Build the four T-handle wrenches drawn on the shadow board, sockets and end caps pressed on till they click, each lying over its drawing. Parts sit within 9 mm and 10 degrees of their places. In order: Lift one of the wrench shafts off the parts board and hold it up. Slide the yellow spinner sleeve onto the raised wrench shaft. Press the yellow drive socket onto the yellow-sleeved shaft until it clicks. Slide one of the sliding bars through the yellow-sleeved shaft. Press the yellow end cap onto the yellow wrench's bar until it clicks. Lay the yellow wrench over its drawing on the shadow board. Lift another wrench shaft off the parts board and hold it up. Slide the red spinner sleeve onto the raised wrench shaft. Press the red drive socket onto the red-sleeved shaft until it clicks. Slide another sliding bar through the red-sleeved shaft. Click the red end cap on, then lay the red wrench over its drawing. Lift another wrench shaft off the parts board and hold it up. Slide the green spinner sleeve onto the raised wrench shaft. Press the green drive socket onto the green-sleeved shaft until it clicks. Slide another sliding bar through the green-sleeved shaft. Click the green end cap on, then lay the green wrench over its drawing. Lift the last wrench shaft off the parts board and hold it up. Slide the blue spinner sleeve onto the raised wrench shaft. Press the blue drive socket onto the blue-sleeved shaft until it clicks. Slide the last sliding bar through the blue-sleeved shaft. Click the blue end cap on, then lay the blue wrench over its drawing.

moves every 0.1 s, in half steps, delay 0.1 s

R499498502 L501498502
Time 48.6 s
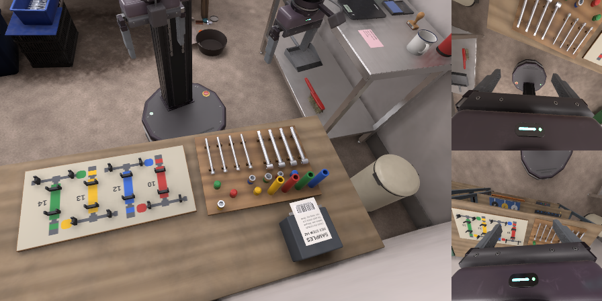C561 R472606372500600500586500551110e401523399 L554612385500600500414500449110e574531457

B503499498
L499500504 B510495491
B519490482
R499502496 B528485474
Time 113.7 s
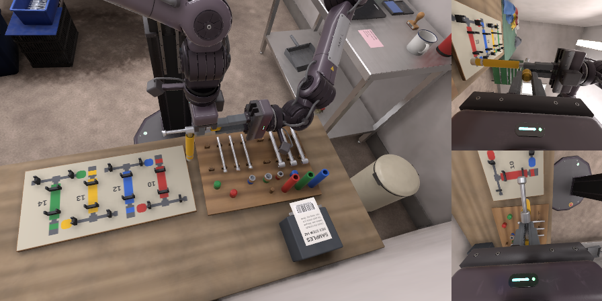C561 R500629331499600500476500597007e432531330 L509627333403500475500400500020e591586421

L474498498
L473496500
L475496500
L477496501
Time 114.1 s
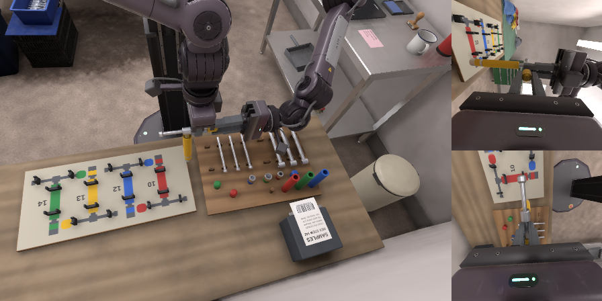C561 R499629331498600500477500597007e432531330 L507627332403501475499400500020e590587420

L483496502
L497496505
L512496509
L517498508
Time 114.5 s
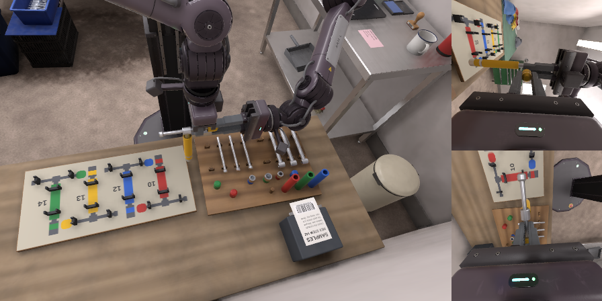C561 R500629331498600500476500597007e432531330 L507627332403501475499400500020e590587420

L517500508
L513500505
hold
hold
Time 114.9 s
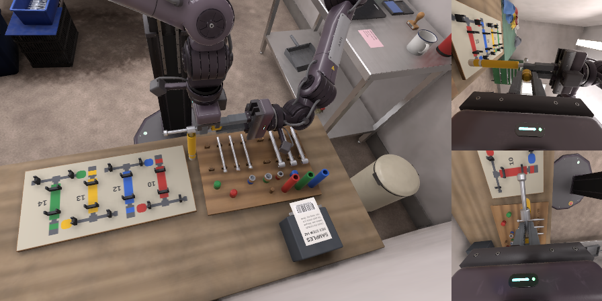C561 R502629332501600501476500597007e432532330 L510627333403500475500400500020e591586421

L498500501
L492500500
L494500501499500506500
R496496501500500500510 L496500501498500510500
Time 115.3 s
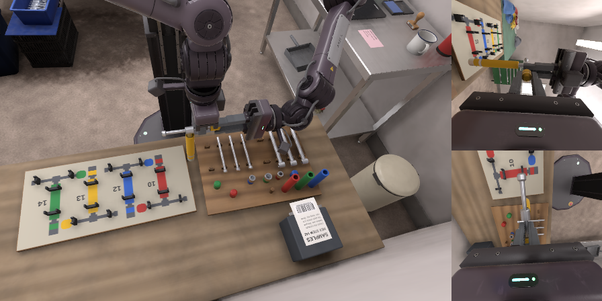C561 R501629332500600501476500597007e432531330 L509627333403499475501400500020e590587421

R498496501500500500508 L498498501498500508500
hold
hold
hold
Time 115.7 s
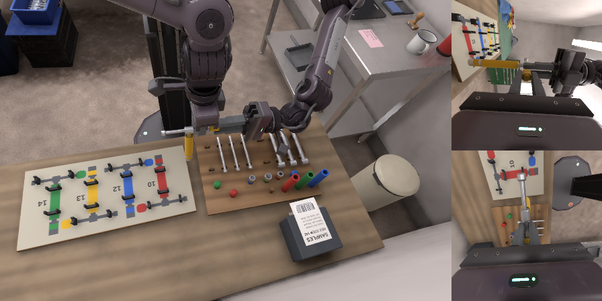C561 R501629331500600500476500597016e432531330 L509627333403496475504400501020e589588421

hold
R496500501
R494500501
R489500502
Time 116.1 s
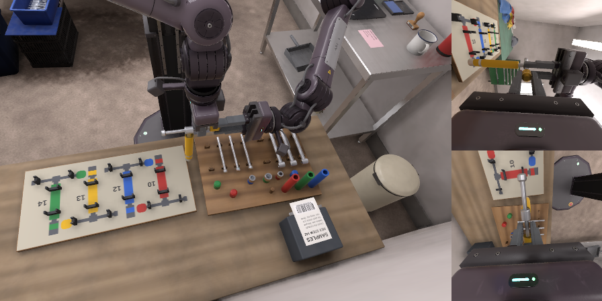C561 R501629331500600500476500597015e432531330 L509627333403496475504400501020e589588421

L497496503
hold
R498498501
R498498501500500500485
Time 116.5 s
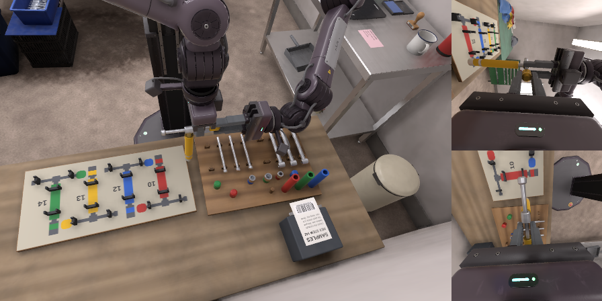C561 R500629331500600500476500597015e431531330 L509627333403496475504400501020e589588421

hold
hold
hold
hold
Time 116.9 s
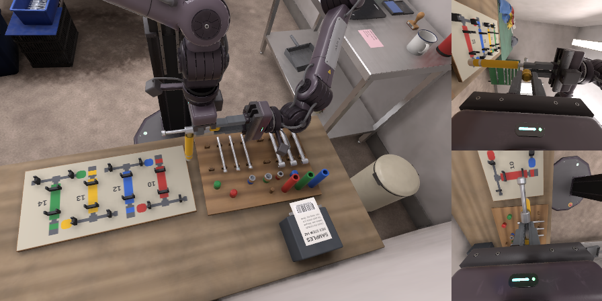C561 R500629331500600501476499597007e431531330 L509627333403496475504400501020e589588421

hold
hold
hold
hold
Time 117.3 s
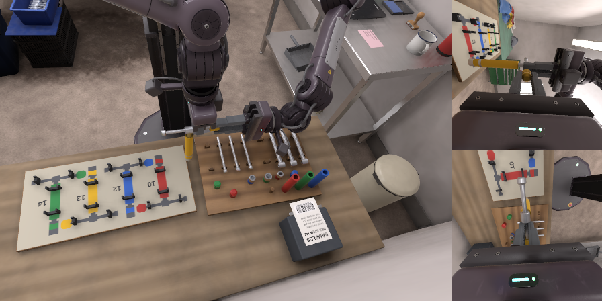C561 R500629331500600501476499597007e431531330 L509627333403496475504400501020e589588421

hold
R498500501
hold
hold
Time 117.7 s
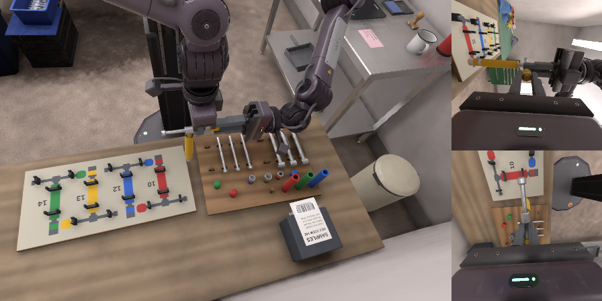C561 R500629331500600501476499597007e431531330 L509627333403496475504400501020e589588421

R496500501 L498496501498500501511
hold
hold
hold
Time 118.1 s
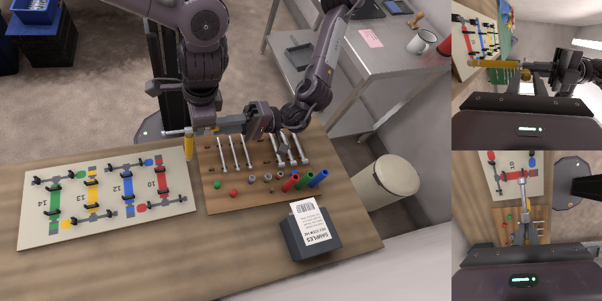C561 R500629331500600501476499597007e431531330 L509627333403495475504400502031e589588421

L501500504
L520500509
L542504512500500498500
L556514516503500486500
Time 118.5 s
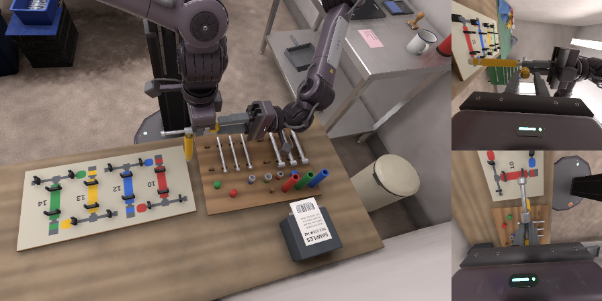C561 R500629331500600501476499597007e431532330 L512627334403495475505400502031e590587421

R498496501500498500500 L559524519507502471495
R485496501500486500500 L553536517511502455500e529442499
R469498499498472500500 L548544516514500444500
R454498495498456500500 L548548516515500440500
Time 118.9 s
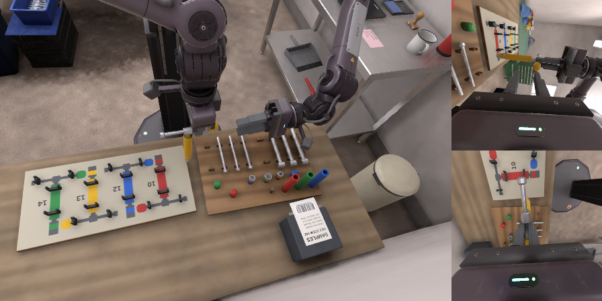C561 R499629331500600501471499596007e430531330 L524632337404516476484401497031e595578423

R444500494500444500500 L549548518515502438500
R438498493500436500500e460474505 L553546519515502438500
R436498493500434500500 L555544518515502440500
R438498493500432500500 L557544518515500440500
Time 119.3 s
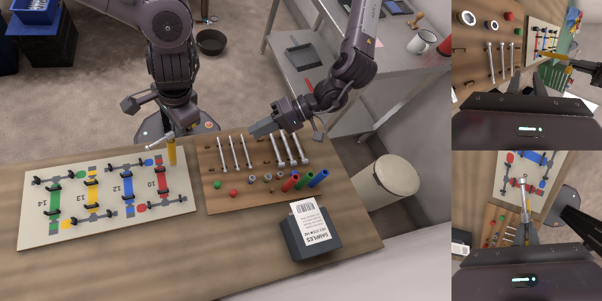C561 R486630329500600500431500572007e421527330 L537645341426564482437423485026e599569423

R438500493500432500500 L557542518513500437500
R436500493498432500500 L557542518515502438500
R436498493498432500500e460478513 L557540518515502440500
R436498493500434502500e464476514 L553536517514500444500
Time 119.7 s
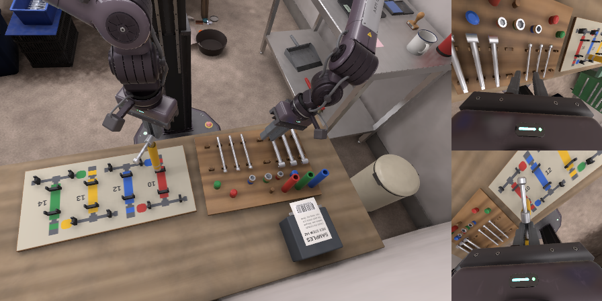C561 R472630327501600500404501528007e409523332 L550654345463592491410462479026e599567419

R438498493500434500500e452492513 L548530516512500449500
R438500493498432500500e439508512 L538528511510500459500
R436500493498432500500e435520513 L525526508505500470500
R436500493500432500500e437526515 L511526505
